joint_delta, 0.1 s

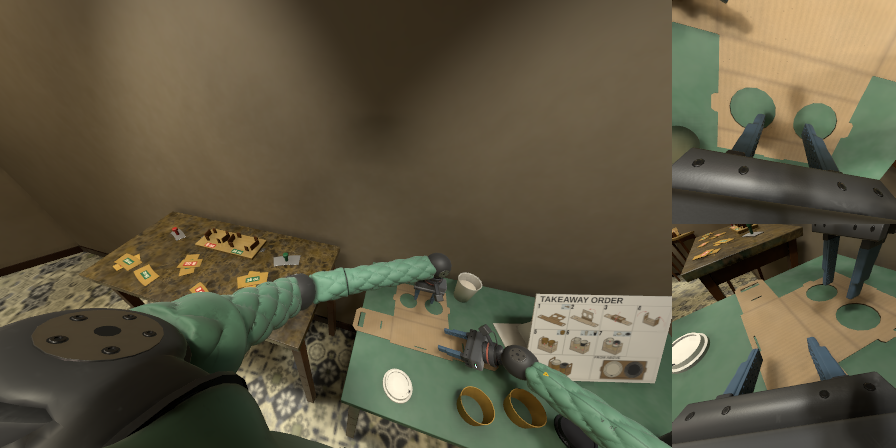R joints 35 51 -74 99 -61 29 -81, 642 -136 47, 14 86 -49, 99 -16 0, 63. L joints 42 14 -60 79 42 -92 62, 779 -36 47, 0 0 -100, -19 98 0, 52. Torso joints 924. Base. Camera 141 36 875, 69 37 -63, 47 -89 -1

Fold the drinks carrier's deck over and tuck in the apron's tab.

R499495500495499500499500 L499500499497500503496500 B500500500
